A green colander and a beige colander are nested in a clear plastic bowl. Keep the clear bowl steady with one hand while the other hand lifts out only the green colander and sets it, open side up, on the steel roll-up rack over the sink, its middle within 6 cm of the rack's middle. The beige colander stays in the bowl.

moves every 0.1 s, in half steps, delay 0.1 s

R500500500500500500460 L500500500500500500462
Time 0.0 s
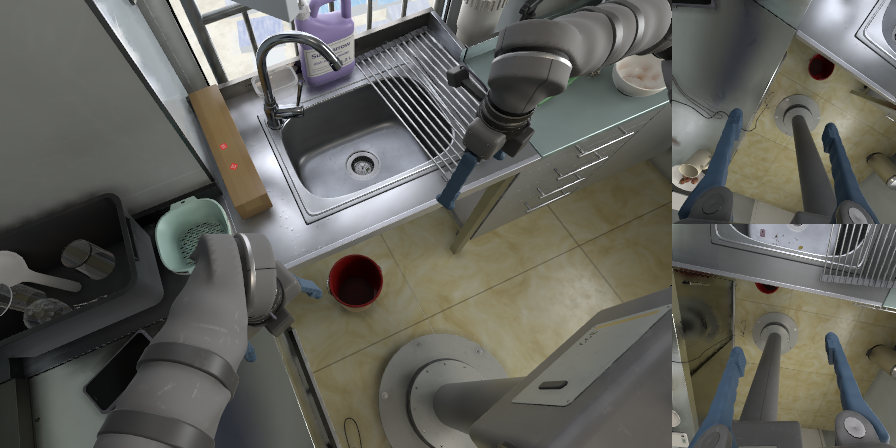C566 R553650341500600500573500569124e626605377 L471655282500600500572500569124e465562203

R485506499499504502460 L495506502502502501500
R461514498498508508460 L486516506505502503500
R432524497496514512460 L475526510508504506500
R409532494494518515460 L468534515512506508500
R394538493493522519460 L461540518515508510500
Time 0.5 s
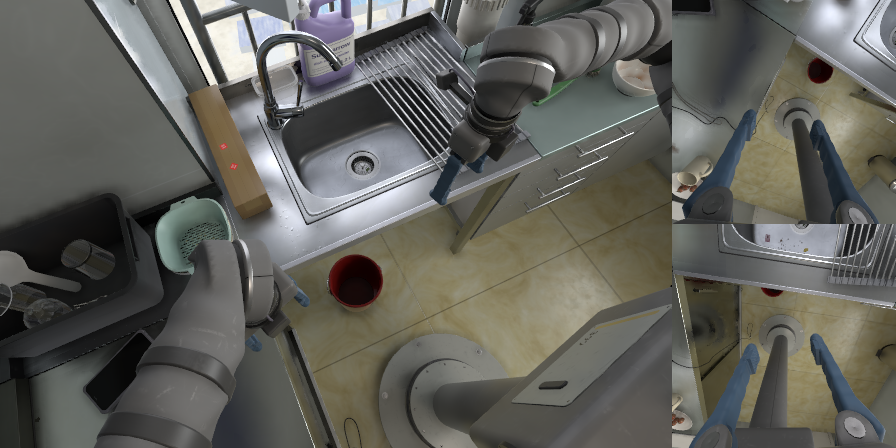C566 R545652341496600498576504565077e622607377 L468658283498600503573500568086e464563203

R385542493494524521464 L456546520517510511500
R380544493493526523500e432566492 L451550520519510512500
R378544493493526523500e432568488 L449552521519510512500
R376544493493526523500e432568483 L448552523520510513500
R378542493493526523500e434564480 L448552523520510513500
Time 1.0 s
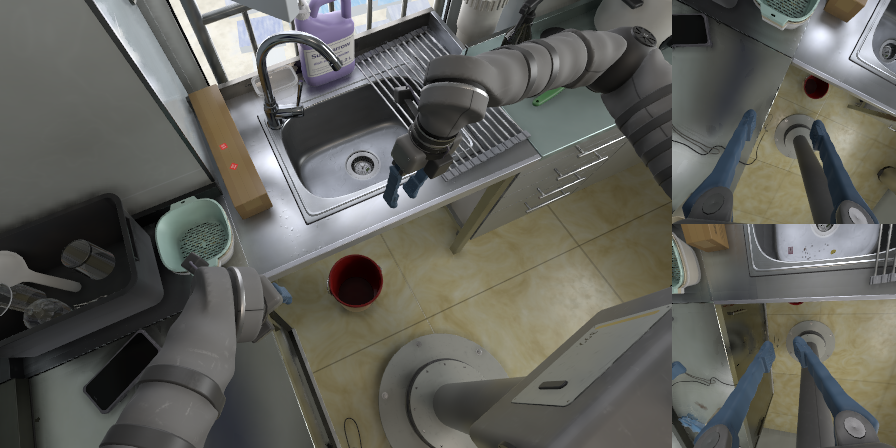C566 R520661340481598495585519549030e607619376 L458669287491598516578497562086e459569201

R378542493493526523500e436564476 L448552523520510515500
R378542493494526524500 L448552523520510515500
R378544493494526524500 L448554523520510515500
R378544493494526524500 L448554523520510513500
R378542493493526523500 L448552523520510513500
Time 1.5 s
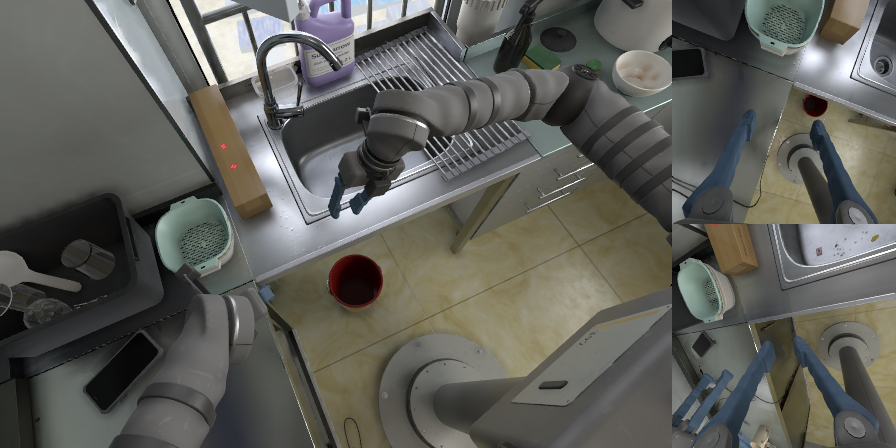C566 R493671338465593495589535531030e593631370 L446680292483594531583497556086e454578199

R378542493493526523500e439562453 L448552523520510513500
R378542493494526524500e441558449 L448552523520510513500
R378544493494526524500e442544450 L448554523520510513500
R379544494494526524500e442532450 L446552522520510513500
R379544494494526524500e443520448 L448552523520510515500
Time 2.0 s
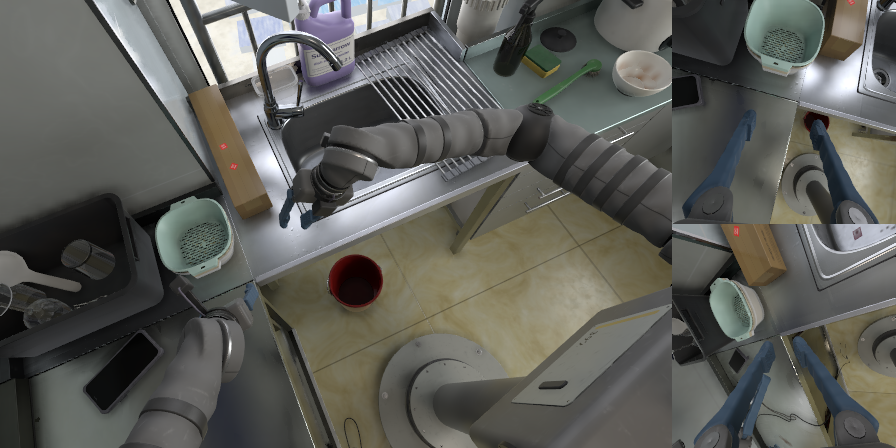C566 R466680336450587498586550511030e579643360 L435692298478586545587497548086e449589198

R383548496495524522500e442512446 L449550525518510514500
R386552498494522520500e441512440 L450550531517508511500
R399556500496516516500e443510440 L451548534515508510500
R417556500498512513500e450508443 L455546535513506509500
R438548502 L462540535512504508500
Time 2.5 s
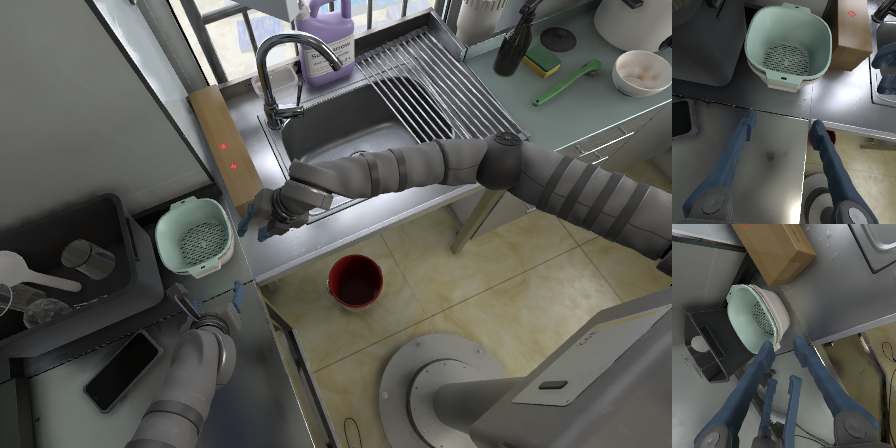C566 R442691336440580503579561496030e565645347 L425703304474578557591499542086e445602199

R456538502 L469534534509504505500
R474526502501502503500 L476528533507502504500
R487514503 L480522530
L487518525e495508531
L490512520e497498532
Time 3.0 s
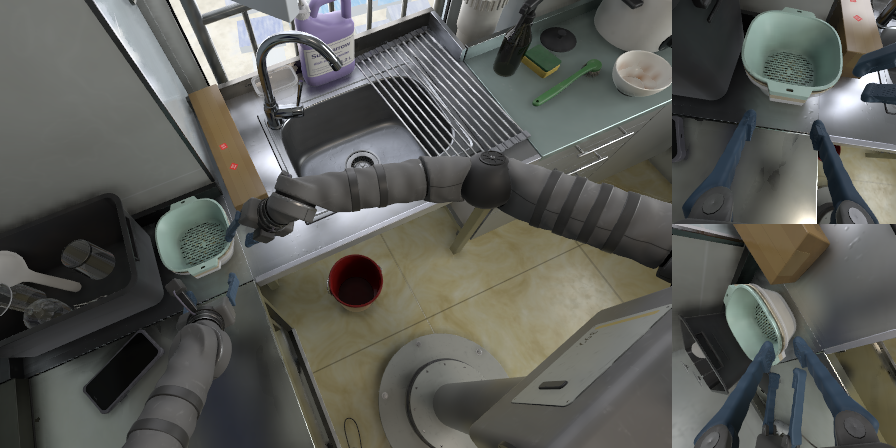C566 R435698336438578505578562494030e559647339 L419710311473575561592500540086e442610205

R500500500 L493508514e499494524
hold
L499502502
hold
hold
L496502512e499492520
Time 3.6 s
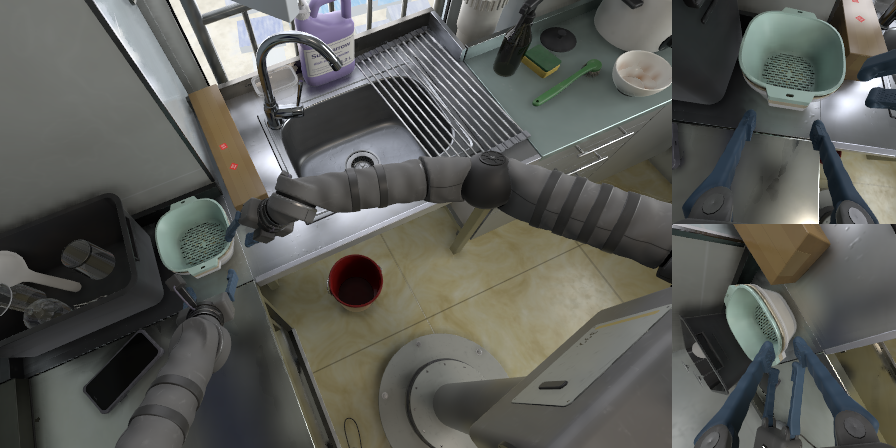C566 R435698336438578505578563494030e559647339 L418711313473574561592500540086e442609209

L493502523e501486538
R500502500 L488502532e501482550
L488500532e502484548
R501502498500498500500 L489500526e503486542
L492500520e503490533
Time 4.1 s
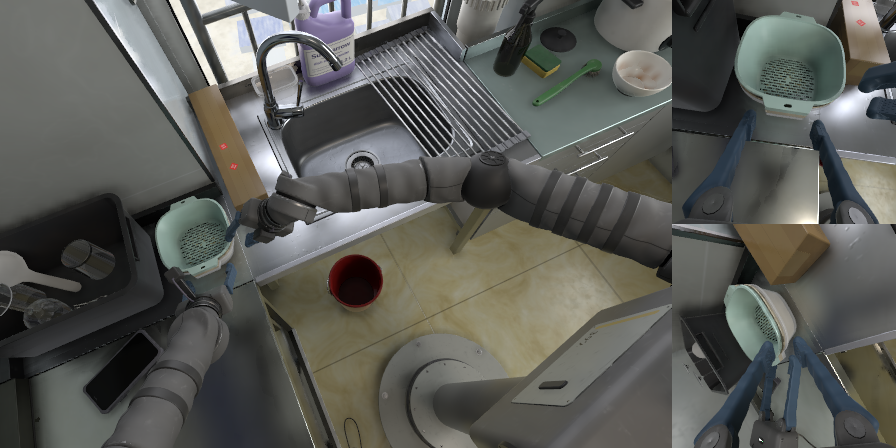C566 R435698336438578505578563494030e559647339 L416712317473574561592500540086e442607216

L494500512e502494521
hold
hold
L500500500500500500475
hold
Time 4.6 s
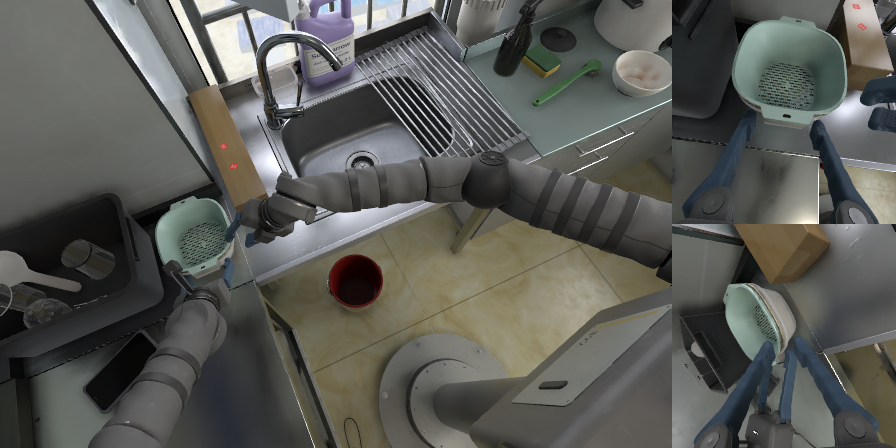C566 R435698336437578505578563495030e559647339 L415712320473574561592500540086e442606221

hold
hold
hold
hold
L502500501
L508500497
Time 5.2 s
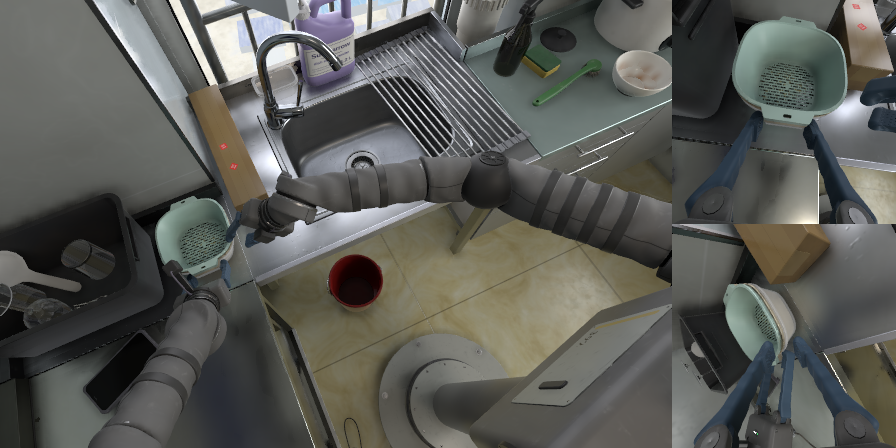C566 R435698336437578505578563495030e559647339 L415712320473574561592500540064e442606221

R500502500 L514500494500500500495
R495508502 L518500491
R488516501 L515500492
R481524502 L509500496
R479526502
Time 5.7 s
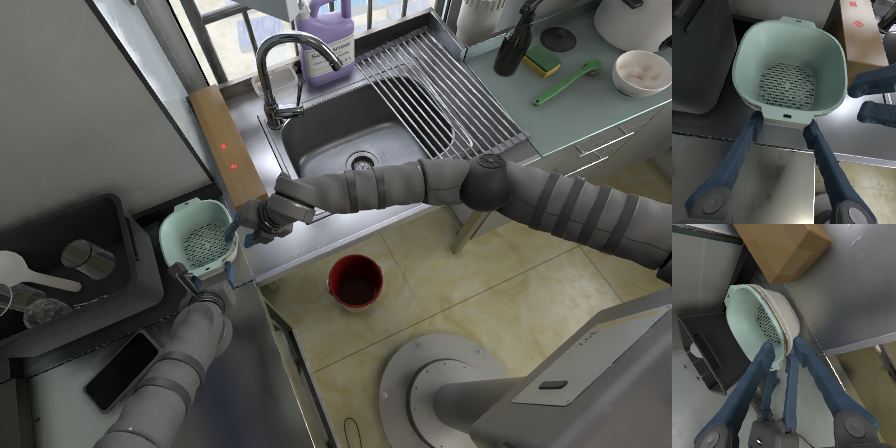C566 R434700336438578505578563494030e558647338 L417712319473574561591500540064e442606219

R481524502 L503500499
R486518502
R491512500
R495506502
hold
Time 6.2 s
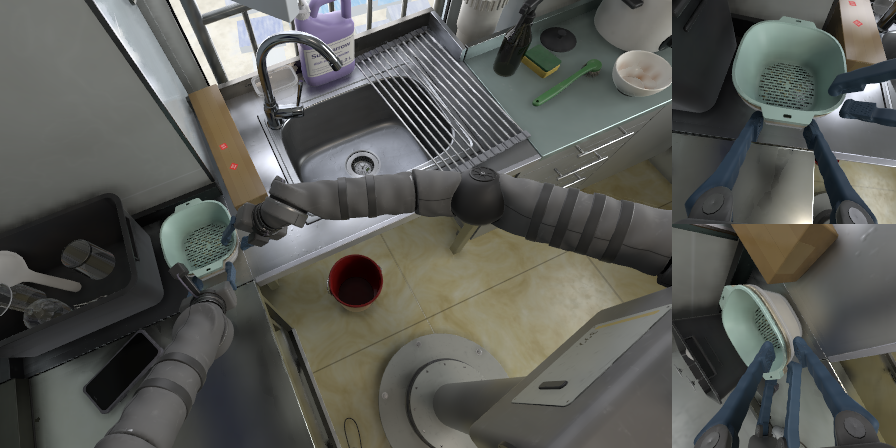C566 R430704336438578505578563495030e555648332 L418712319473574561591500540064e442606218

hold
R500500500
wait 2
R497504501
R496506500500500500470
R494506499
hold
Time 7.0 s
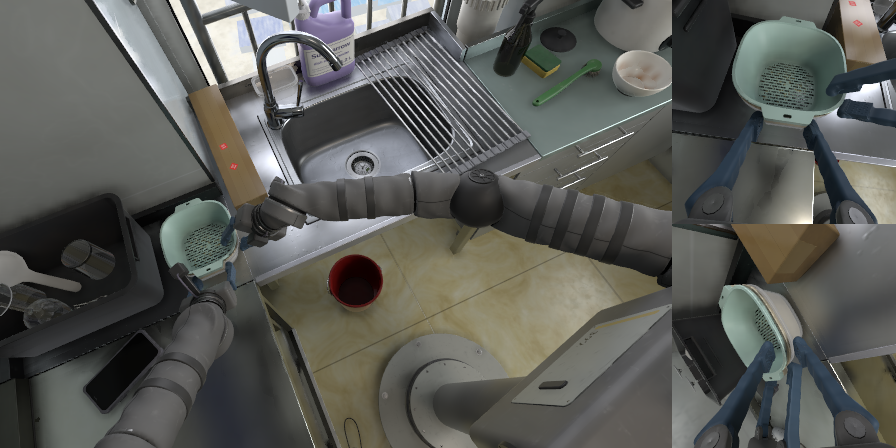C566 R430705336438578505578563495030e554648330 L418712319473574561591500540064e442606218

hold
hold
hold
hold
hold
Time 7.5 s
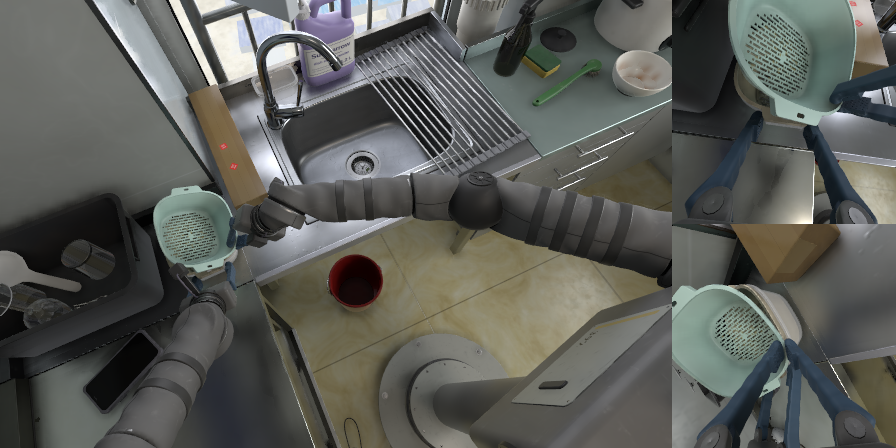C566 R429706336438578505578563494001e553648329 L418712319473574561591500541064e442606218

hold
hold
R500484500
R500466500
R500444500
R500430500
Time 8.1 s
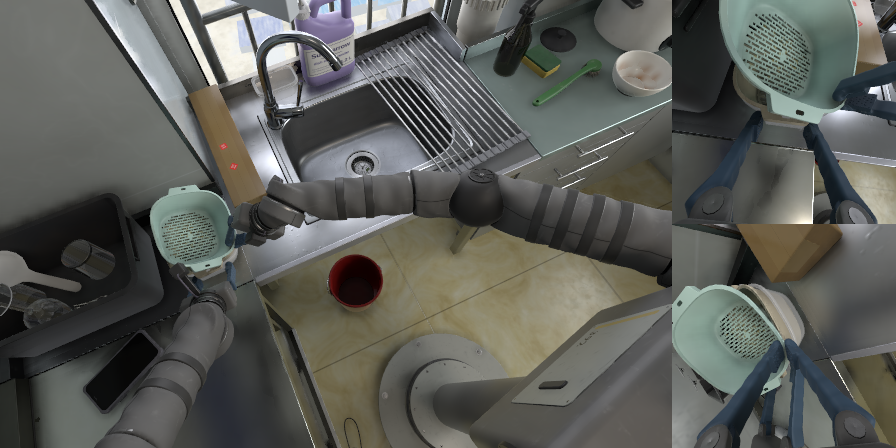C566 R429702336437578505578563495001e553647330 L418712319473574561591500541063e442606218

R500420500
R500416500
R500422500
R500436500
R502460501
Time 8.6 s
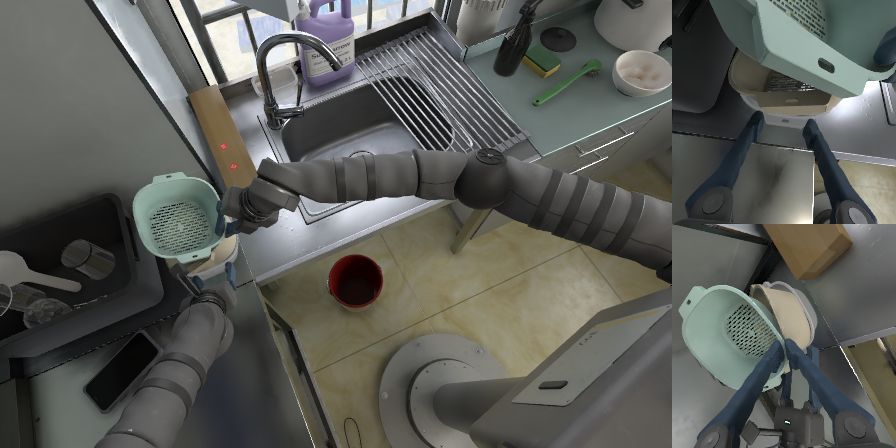C566 R429685336438578505578563494001e554638334 L418712319473574561592500540062e442606218

hold
hold
hold
hold
R522500509
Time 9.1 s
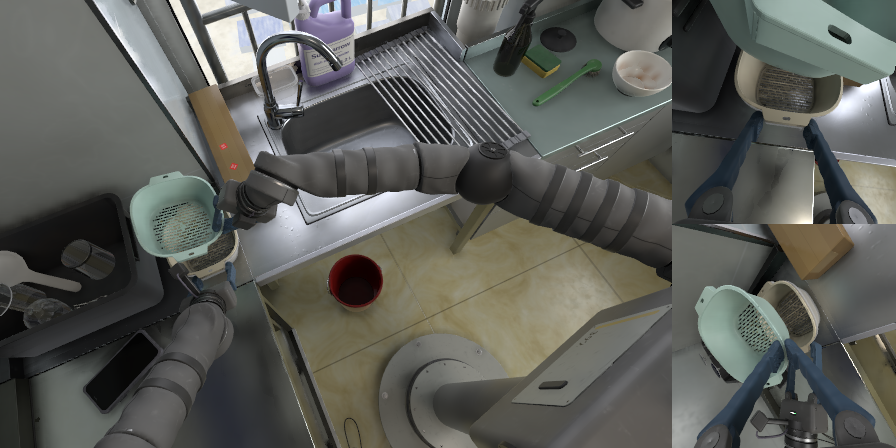C566 R429682336438578505578563494001e554635335 L418712319473574561592500540063e442606219

R547500522500502500500e541518555
R574500536499504497500
R590500539497506496500
R605500545496506494500
R616500550496506494500
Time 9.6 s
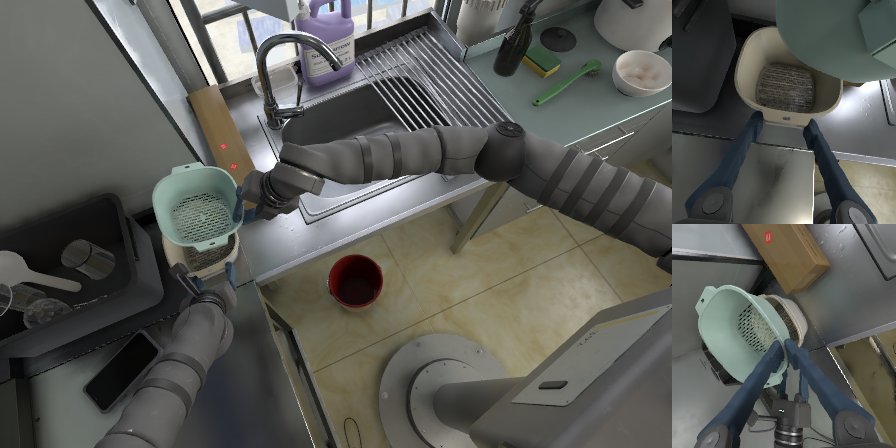C566 R442681342438578506578562492001e563638347 L418712319473574561592500540063e442606218

R623500554497506492500e599504582
R625500555497508492500e602504573
R625500555497508492500
R625500555497508492500
R624500557497508492500
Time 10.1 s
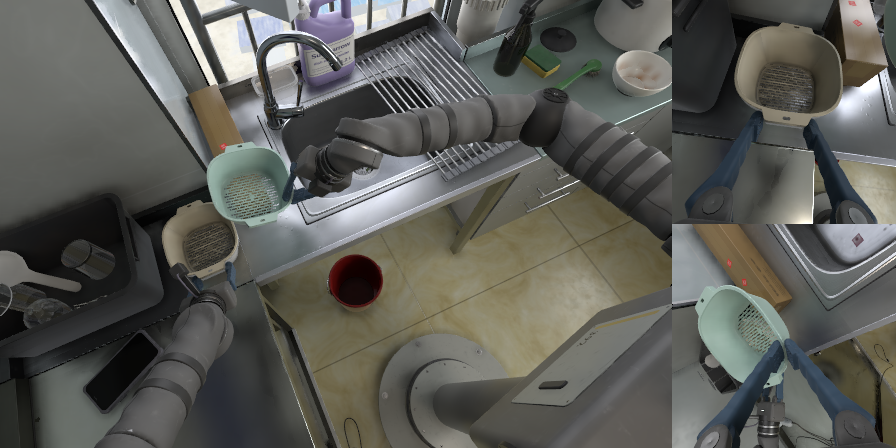C566 R469681354442581509580558487001e585639365 L418712319473574561592500540063e442606218

R623502558497508492500
R622502560499508493500
R621502562499508493500e610498532
R619502566496508494500
R617502566496508494500
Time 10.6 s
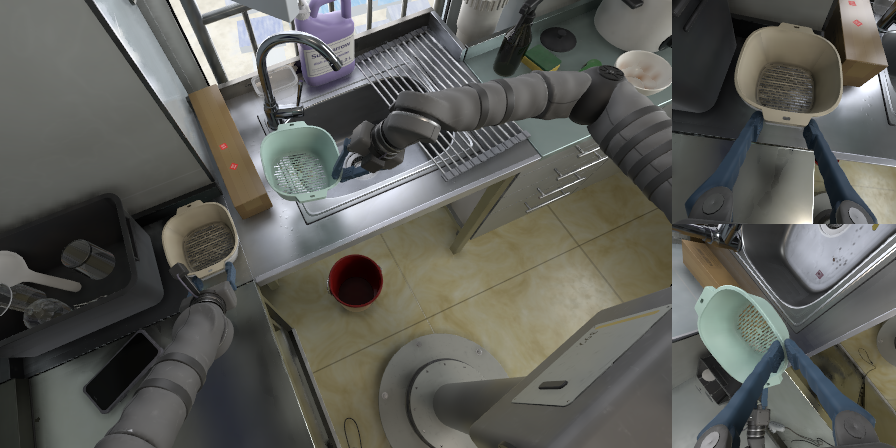C566 R495681367447584512582555481001e609638375 L418712319473574561592500540063e442606218

R616504571497508492500
R614504572499508493500
R612506575499508493500
R611506577498508495500
R609506581496508494500
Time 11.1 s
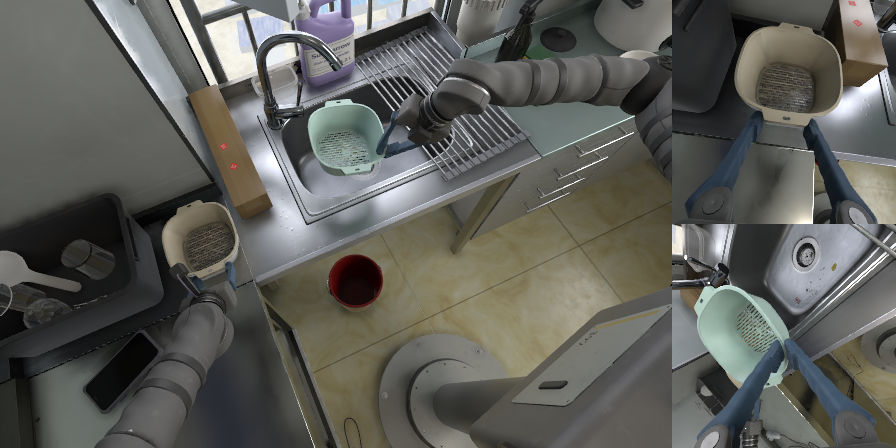C566 R520682382451586513583551476001e633636378 L418712319473574561592500540063e442606218

R606508583497508492500
R601508588499508493500
R597510590499508493500
R596510594498508495500
R592512597498508495500
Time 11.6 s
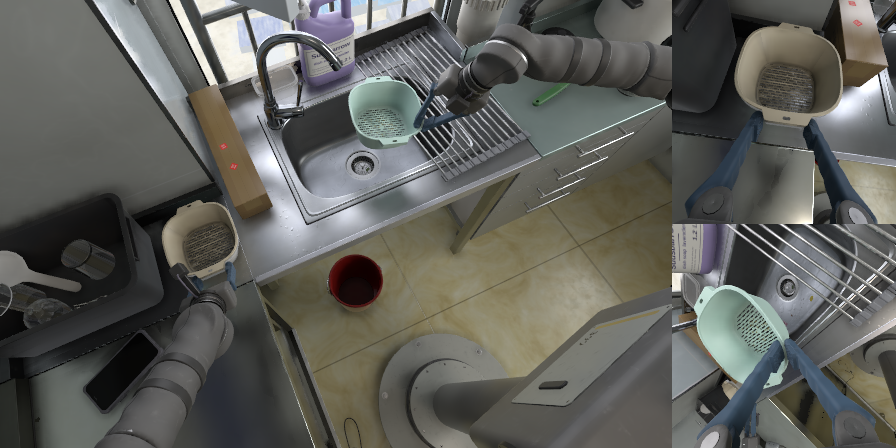C566 R543684401456589514584546470001e651634376 L418712319473574561592500540063e442606218

R590512600501508494500
R587512603501510494500
R587512603501510494500
R587514603499510493500
R587518603499508493500
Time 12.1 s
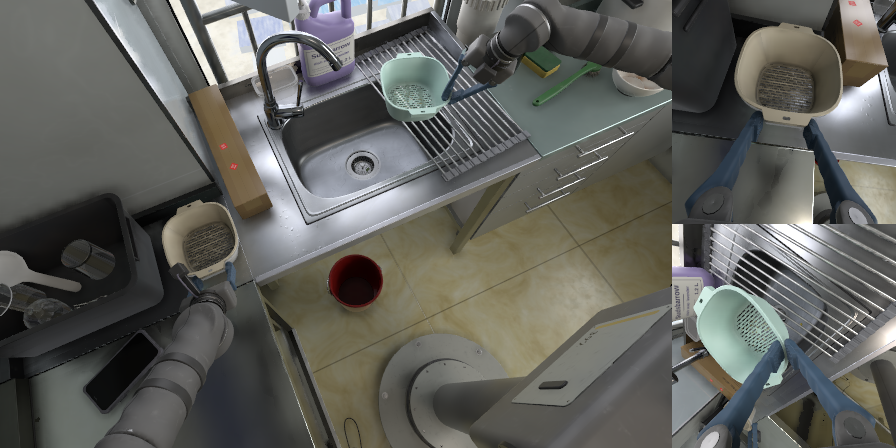C566 R562687423461591516583542464001e661632373 L418712319473574561592500540063e442606218

R581524600500508496500
R570542587500506496500
R557560569500506496500
R537572546
R521570524
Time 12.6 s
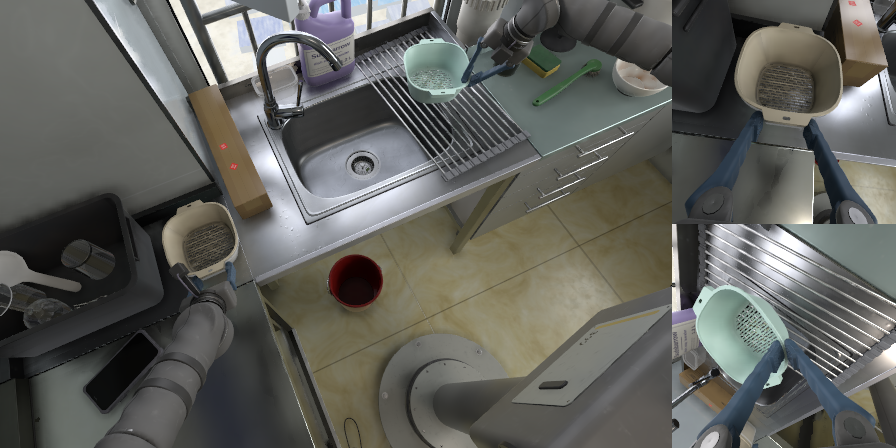C566 R578695442465592516583538460001e661633373 L418712319473574561592500540063e442606219

R511560510503502499500
R504548505
R500536500
R500528500
hold
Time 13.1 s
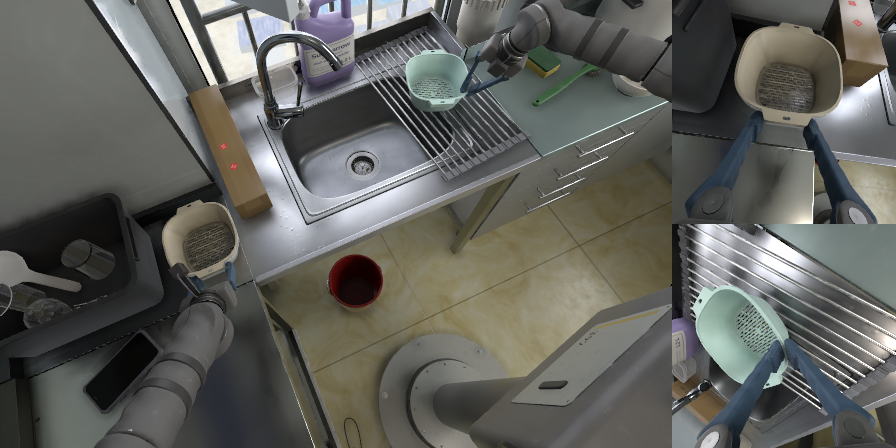C566 R580707444466592518583538459001e659638373 L418712319473574561592500540063e442606219

hold
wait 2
R498502499500500500540 L500500500500500500528
R498500499500500500540
R500500500500500500540
R500500500500500500540
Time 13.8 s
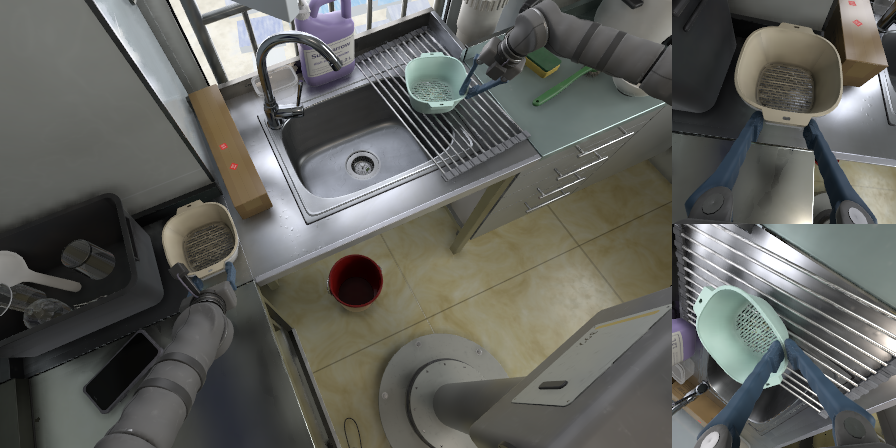C566 R579709444466592518583538459009e659639373 L418712319473574561592500540063e442606219

R500500500500500500515
hold
R505488498 L505498491
R512466495 L513496475
R521438490 L520488456498498499500
